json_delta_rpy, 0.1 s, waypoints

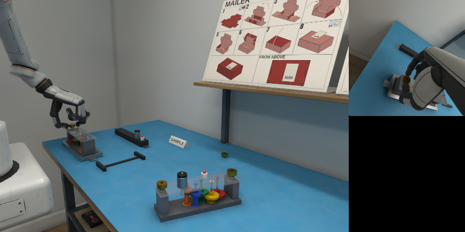R 395 458 74, 4 0 -100, 98 -18 4, 14, tips 23 41 155, 28 89 157, 9 63 98, -14 59 88, -31 58 79. Base. Camera 93 -605 361, 61 76 -23, 78 -62 -1

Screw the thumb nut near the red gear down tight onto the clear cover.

{"arm": {"position": {"x": 0.0, "y": -0.4, "z": 0.1}, "rotation": {"roll": -0.3, "pitch": 0.7, "yaw": -0.2}, "grip": 0.08, "thumb": {"thumb_x": -10.6, "thumb_y": 2.6, "thumb_z": 0.0}, "index": {"index_x": 8.8, "index_y": -2.7, "index_z": -0.1}, "middle": {"middle_x": 0.0, "middle_y": -0.1, "middle_z": -1.4}, "ring": {"ring_x": 0.0, "ring_y": 0.0, "ring_z": 0.2}, "little": {"little_x": 0.9, "little_y": 0.1, "little_z": -1.0}}, "base": {"forward": -0.1, "left": -0.5, "turn_left": 0.0}}
